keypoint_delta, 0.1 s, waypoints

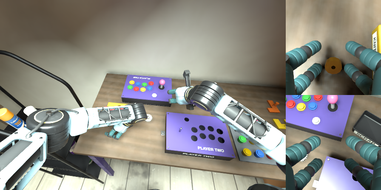R 154 464 383, -12 75 65, 98 0 18, 33, tips 19 -25 131, 19 24 131, -19 24 131, -19 -24 131. L -164 648 302, -65 76 2, 3 0 100, 31, tips 18 24 131, 19 -24 131, -19 -24 131, -19 24 131. Base. Head -7 50. Camera 682, 0 77 64, 100 0 0

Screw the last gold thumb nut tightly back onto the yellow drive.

R500500500496500499504500501t500500500i500500500m500500501r500500500 L497503499499500481501501524t500488497i500517495m500516495r500483495 B499500500 E502500
